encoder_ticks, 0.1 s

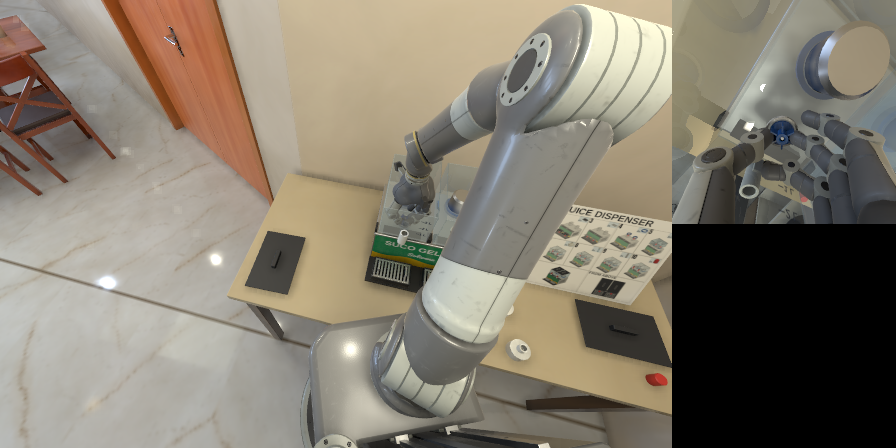R joints 37 25 23 122 -33 42 71, 489 -150 216, 0 -7 -100, 17 -98 7, 21, tips 0 -27 177, 30 31 178, 0 18 179, -30 -16 152. Torso joints 823. Base. Camera 11 146 921, 56 -8 -82, -15 -99 0
2471,2328,2307,3432,1672,2527,2853,21,0,-27,177,30,31,178,0,18,179,-30,-16,152,823,0,0,2048

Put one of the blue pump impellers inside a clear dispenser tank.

2470,2327,2307,3432,1672,2526,2853,6,0,-17,175,30,31,178,0,12,177,-30,-16,152,823,0,0,2048
